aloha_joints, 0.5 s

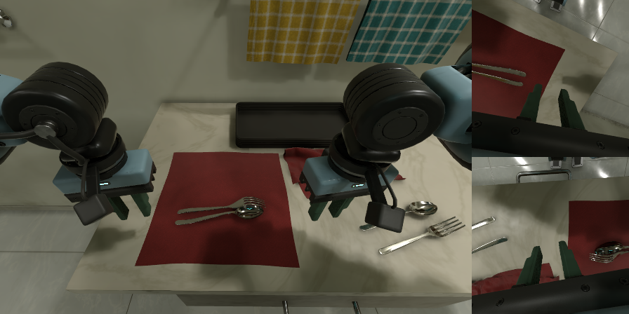R joints 146 42 -104 125 104 -82 71, 413 -156 883, 0 -1 -100, -17 99 -1, 28. L joints 142 47 -100 126 -77 86 -93, 415 180 883, 0 0 -100, -17 99 0, 28. Torso joints 300. Base. Head 0 45. Camera 228 1 1203, 71 0 -71, 0 -100 0
[2.486, 0.813, -1.748, 2.194, -1.351, 1.493, -1.619, 0.26, 2.548, 0.725, -1.814, 2.178, 1.818, -1.433, 1.232, 0.26, 0.300, 0.000, 0.000, 0.000, 0.001, 0.784]

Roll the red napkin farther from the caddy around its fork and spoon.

[2.487, 0.809, -1.747, 2.193, -1.350, 1.493, -1.616, 0.26, 2.548, 0.728, -1.814, 2.179, 1.817, -1.433, 1.230, 0.26, 0.300, 0.000, 0.021, 0.000, 0.001, 0.784]
